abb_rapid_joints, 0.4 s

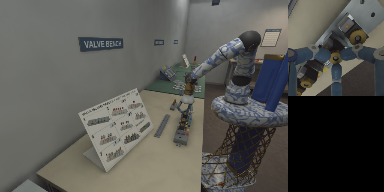R joints -49 43 -56 124 56 43 155, 436 22 94, 0 0 -100, -94 33 0, 19, tips 0 -18 132, 16 7 131, -15 10 131. Torso joints 594. Base. Camera 834 800 565, -12 -92 -38, -99 13 1
MoveAbsJ [-49.2,43.1,-55.8,123.8,55.5,43.4,155.1], vmax, fine, tool0;
g_MoveTo 19.3;
Set_thumb [0.0,-17.9,131.6];
Set_index [15.8,6.9,131.3];
Set_middle [-14.8,9.9,131.4];
Set_torso [593.8];
Set_base [0.0,0.0,0.0];

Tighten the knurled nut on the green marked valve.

MoveAbsJ [-49.1,43.1,-55.8,123.7,55.4,43.5,154.9], vmax, fine, tool0;
g_MoveTo 26.0;
Set_thumb [0.0,-22.6,131.6];
Set_index [19.2,9.1,131.3];
Set_middle [-17.8,11.3,131.4];
